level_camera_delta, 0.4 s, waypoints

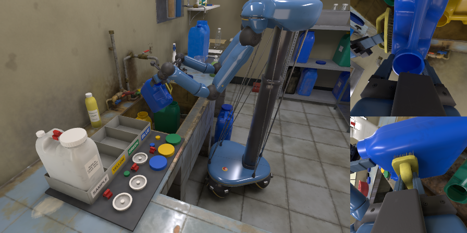R -63 540 1325, -43 58 -69, -33 61 72, 24. L -124 483 1197, -35 61 71, -78 22 -58, 76. Base. Camera 1039, -1 53 85, 100 1 0

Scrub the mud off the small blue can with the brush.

R491558560499500500490 L502500504502503499490 B500500500
